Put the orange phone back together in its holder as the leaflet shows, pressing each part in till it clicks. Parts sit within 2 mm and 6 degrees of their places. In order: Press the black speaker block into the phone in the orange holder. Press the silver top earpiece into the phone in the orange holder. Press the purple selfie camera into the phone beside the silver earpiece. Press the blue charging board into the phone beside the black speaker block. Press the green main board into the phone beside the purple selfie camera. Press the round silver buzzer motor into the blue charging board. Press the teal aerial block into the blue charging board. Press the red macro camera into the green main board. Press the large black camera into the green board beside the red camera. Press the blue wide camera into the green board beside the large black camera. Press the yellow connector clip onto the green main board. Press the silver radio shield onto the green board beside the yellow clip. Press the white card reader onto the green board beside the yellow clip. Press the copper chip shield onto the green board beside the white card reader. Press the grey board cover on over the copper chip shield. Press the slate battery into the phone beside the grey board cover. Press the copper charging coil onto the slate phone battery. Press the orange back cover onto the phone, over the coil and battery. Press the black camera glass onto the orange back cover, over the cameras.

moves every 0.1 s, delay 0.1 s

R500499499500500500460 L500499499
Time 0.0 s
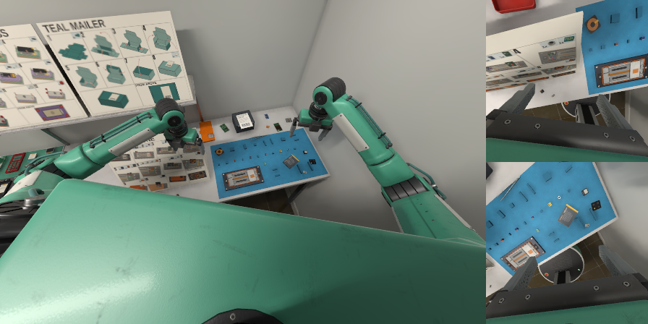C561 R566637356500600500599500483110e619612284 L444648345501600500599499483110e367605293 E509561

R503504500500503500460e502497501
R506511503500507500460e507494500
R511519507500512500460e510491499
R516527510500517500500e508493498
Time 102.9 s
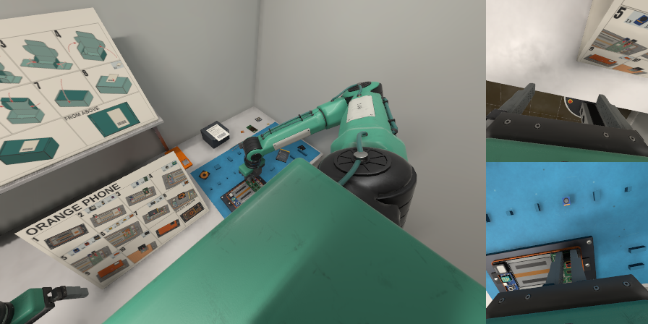C553 R510668348500600500577500564013e593573361 L387637234501600501574499567110e370587143 E458553

R500498499
hold
hold
hold
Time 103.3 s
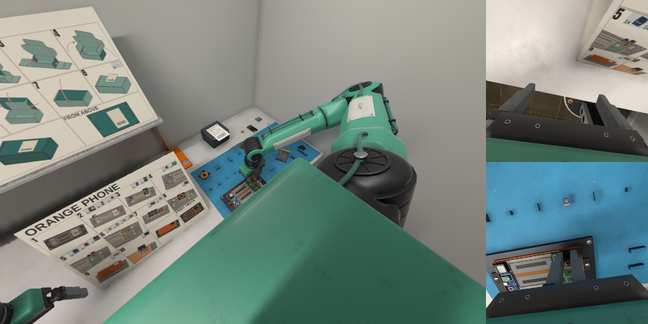C553 R510668348499600500577500564013e594573360 L387637234500600501574499567110e370587142 E458553

R500498499500500500510
R500498499500500500504
hold
hold
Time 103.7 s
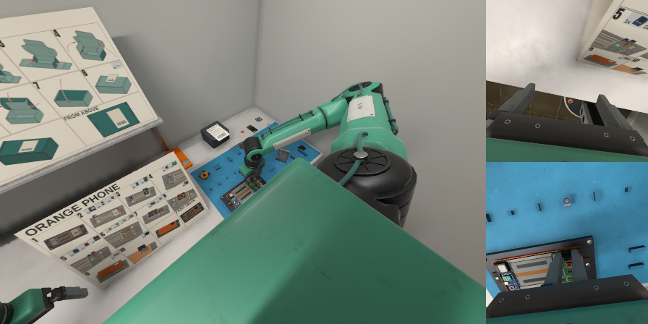C553 R510667348500600500577500564017e594573361 L387637234500600501574499567110e370587142 E458553

R501495499
R501488499500499500500
R499485502500493500500
R496486507500483500500
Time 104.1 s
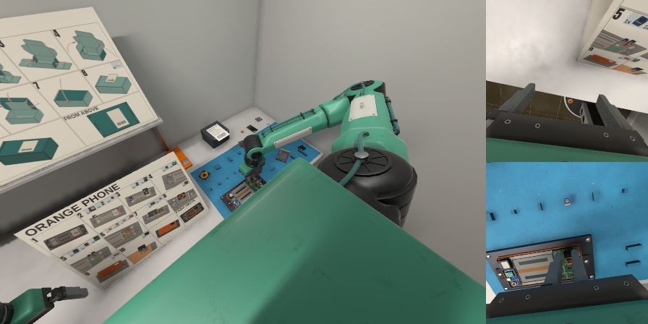C553 R510664348499600500576500565017e594572360 L387637234501600501574499567110e370587142 E458553

R494490510500474500506
R492493513500468500500
R492495514500466500500e491495506
R492496513500466500500
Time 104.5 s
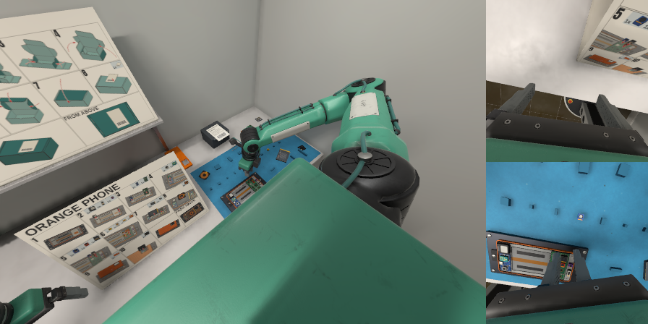C553 R507660353500600500543500590023e594571361 L387637234501600501574499567110e370587142 E458553

R491496513500465500500
R491497513500465500500
R492497514500466501500
R492497514500466501500
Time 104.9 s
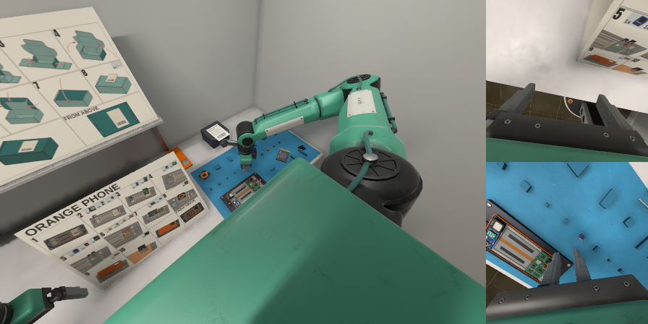C553 R503659359500600499491501600023e590569363 L387637234501600501574499567110e370587142 E458553

R492498513501467500500
R492500512501469500500e489497506
R494502510500475500500
R497505506500484500500
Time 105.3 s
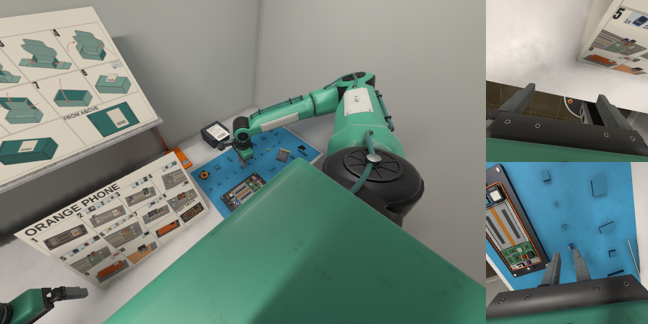C553 R499659365500600500445500584023e586569365 L387637234501600501574499567110e370587142 E458553

R499506502500492500500
hold
hold
hold
R501506499
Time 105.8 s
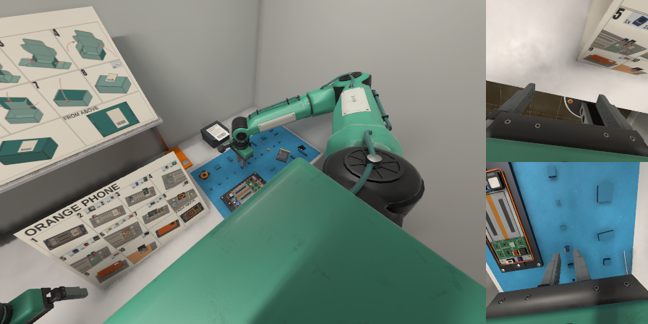C553 R498660366500600499436500577023e584569366 L387637234500600501574499567110e370587142 E458553

R502512499
R501514499
R500512500
R501511500
